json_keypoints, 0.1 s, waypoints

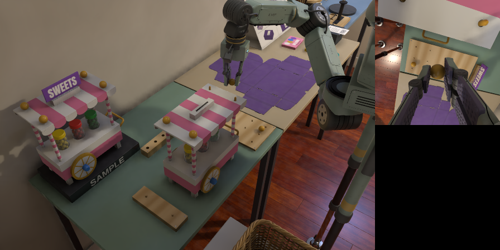R 590 46 291, 0 0 -100, 100 9 0, 22. Base. Camera 237 963 936, 38 -65 -66, -87 -49 -3
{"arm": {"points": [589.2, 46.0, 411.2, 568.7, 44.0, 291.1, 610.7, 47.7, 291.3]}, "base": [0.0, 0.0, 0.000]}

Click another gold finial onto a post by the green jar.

{"arm": {"points": [559.3, 94.4, 437.2, 549.3, 93.5, 317.2, 569.6, 95.2, 317.2]}, "base": [0.4, -0.2, 0.000]}
